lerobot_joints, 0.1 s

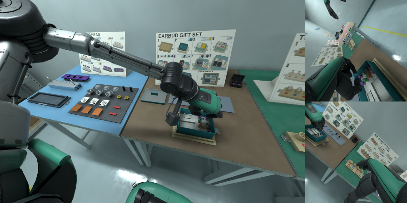R joints 92 135 -57 132 120 -68 -10, 302 -422 235, 0 0 -100, 98 21 0, 96, tips 15 -12 123, 21 106 124, 4 106 125, -13 107 122, -28 104 102. L joints 130 35 -121 122 84 -23 -2, 445 -41 92, 32 -8 -95, -3 100 -9, 5, tips 18 -32 106, 18 -62 108, 7 -43 74, -10 -40 66, -21 -39 59. Torso joints 179. Base. Camera 171 32 423, 62 30 -72, 36 -93 -8
{"right_j1.pos": 91.9, "right_j2.pos": 134.8, "right_j3.pos": -56.5, "right_j4.pos": 132.3, "right_j5.pos": 119.8, "right_j6.pos": -67.5, "right_j7.pos": -10.3, "right_grip.pos": 100, "right_thumb_x.pos": 15.1, "right_thumb_y.pos": -12.1, "right_thumb_z.pos": 123.0, "right_index_x.pos": 21.1, "right_index_y.pos": 105.7, "right_index_z.pos": 124.2, "right_middle_x.pos": 4.0, "right_middle_y.pos": 106.4, "right_middle_z.pos": 125.3, "right_ring_x.pos": -12.5, "right_ring_y.pos": 106.8, "right_ring_z.pos": 121.6, "right_little_x.pos": -28.1, "right_little_y.pos": 104.4, "right_little_z.pos": 102.2, "left_j1.pos": 129.7, "left_j2.pos": 35.3, "left_j3.pos": -121.2, "left_j4.pos": 121.6, "left_j5.pos": 84.3, "left_j6.pos": -22.7, "left_j7.pos": -2.0, "left_grip.pos": 6, "left_thumb_x.pos": 17.7, "left_thumb_y.pos": -32.3, "left_thumb_z.pos": 106.4, "left_index_x.pos": 18.3, "left_index_y.pos": -61.9, "left_index_z.pos": 108.1, "left_middle_x.pos": 6.6, "left_middle_y.pos": -43.5, "left_middle_z.pos": 74.3, "left_ring_x.pos": -9.6, "left_ring_y.pos": -40.2, "left_ring_z.pos": 65.6, "left_little_x.pos": -21.0, "left_little_y.pos": -39.2, "left_little_z.pos": 59.2, "t1.pos": 179.0, "forward.pos": 0.0, "left.pos": 0.0, "turn_left.pos": 0.0}

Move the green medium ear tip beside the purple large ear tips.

{"right_j1.pos": 91.9, "right_j2.pos": 134.8, "right_j3.pos": -56.8, "right_j4.pos": 132.4, "right_j5.pos": 119.7, "right_j6.pos": -67.3, "right_j7.pos": -10.3, "right_grip.pos": 100, "right_thumb_x.pos": 14.9, "right_thumb_y.pos": -12.0, "right_thumb_z.pos": 123.1, "right_index_x.pos": 21.1, "right_index_y.pos": 105.6, "right_index_z.pos": 124.3, "right_middle_x.pos": 3.9, "right_middle_y.pos": 106.3, "right_middle_z.pos": 125.3, "right_ring_x.pos": -12.6, "right_ring_y.pos": 106.7, "right_ring_z.pos": 121.6, "right_little_x.pos": -28.2, "right_little_y.pos": 104.3, "right_little_z.pos": 102.2, "left_j1.pos": 129.8, "left_j2.pos": 35.7, "left_j3.pos": -122.1, "left_j4.pos": 121.8, "left_j5.pos": 86.0, "left_j6.pos": -20.6, "left_j7.pos": -12.8, "left_grip.pos": 6, "left_thumb_x.pos": 17.7, "left_thumb_y.pos": -32.0, "left_thumb_z.pos": 106.3, "left_index_x.pos": 18.2, "left_index_y.pos": -61.9, "left_index_z.pos": 108.0, "left_middle_x.pos": 6.6, "left_middle_y.pos": -43.5, "left_middle_z.pos": 74.4, "left_ring_x.pos": -9.7, "left_ring_y.pos": -40.2, "left_ring_z.pos": 65.7, "left_little_x.pos": -21.7, "left_little_y.pos": -38.9, "left_little_z.pos": 59.3, "t1.pos": 179.9, "forward.pos": 0.0, "left.pos": 0.0, "turn_left.pos": 0.0}
